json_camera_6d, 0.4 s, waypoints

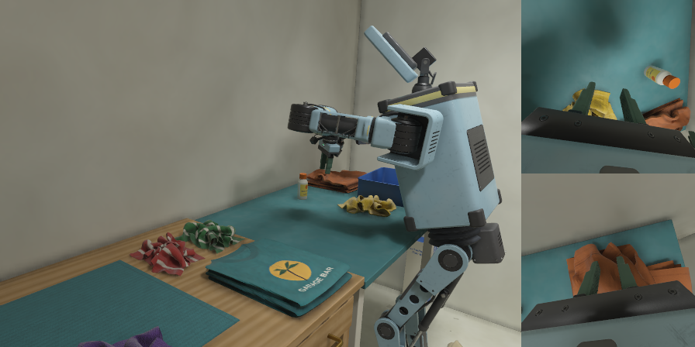R 356 -67 2242, -42 75 52, 63 -18 76, 31. L 278 -20 1737, -10 93 36, -26 -37 89, 46. Base. Camera 1381, 2 -97 -24
{"right": {"position": [0.356, -0.067, 2.242], "rotation": [-0.659, -0.640, 0.395, 0.627, -0.178, 0.758], "gripper": 0.031}, "left": {"position": [0.278, -0.020, 1.737], "rotation": [-0.960, 0.007, -0.279, -0.261, -0.374, 0.890], "gripper": 0.046}, "base": [0.000, 0.000, 0.000]}

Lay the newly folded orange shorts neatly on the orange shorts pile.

{"right": {"position": [0.343, -0.022, 2.279], "rotation": [-0.768, -0.616, 0.174, 0.457, -0.337, 0.823], "gripper": 0.028}, "left": {"position": [0.278, -0.020, 1.737], "rotation": [-0.960, 0.007, -0.279, -0.261, -0.374, 0.890], "gripper": 0.046}, "base": [0.000, 0.000, 0.000]}
